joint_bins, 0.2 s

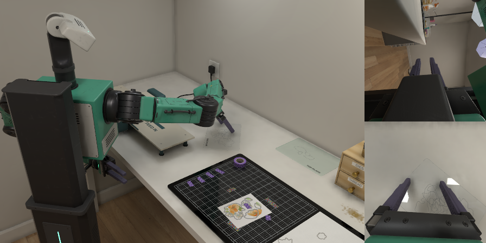R joints 60 65 -64 71 -132 67 65, 541 -480 17, 34 -46 -82, -81 -59 0, 80. L joints 35 35 -90 109 140 -44 -19, 116 -126 2, -55 -84 0, 0 0 100, 24. Torso joints 700. Camera -912 -535 841, 86 15 -49, 17 -98 0

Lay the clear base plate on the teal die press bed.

128 128 130 132 131 143 145 255 128 128 128 128 128 128 128 76 128
